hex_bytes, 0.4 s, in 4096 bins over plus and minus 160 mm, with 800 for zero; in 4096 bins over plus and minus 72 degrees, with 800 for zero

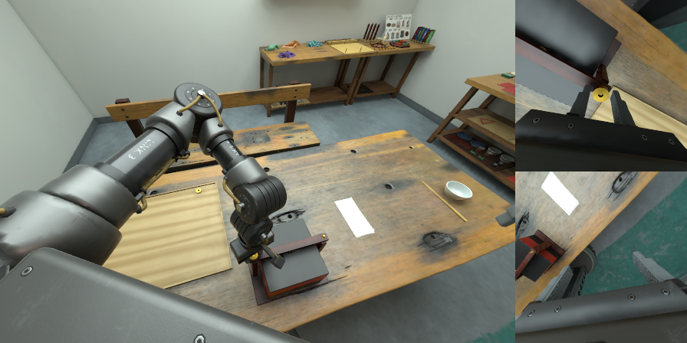R 548 341 162, 0 100 0, 96 0 -27, 110. L -14 593 195, 0 100 0, -84 0 -54, 37. Base. Head 16 48. Camera 1550, 0 74 67, 100 0 0

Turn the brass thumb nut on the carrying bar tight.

8008008008008008000008037FD8037FD7FF29FA98800800800800800
